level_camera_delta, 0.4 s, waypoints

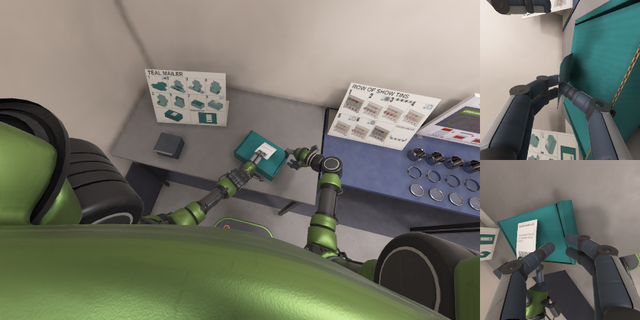R 235 864 362, -29 91 29, 63 41 -66, 15, tips 0 -17 145, 12 16 147, -12 15 147. L 104 884 395, 58 21 79, -12 98 -17, 0, tips 0 5 144, 12 -7 146, -12 -6 147. Base. Camera 1015, 0 92 38, 100 0 0

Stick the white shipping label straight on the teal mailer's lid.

R500500500500500500501t500500500i500500500m500500500 L497515496483500512500t500483491i500516492m500517491 B500500500
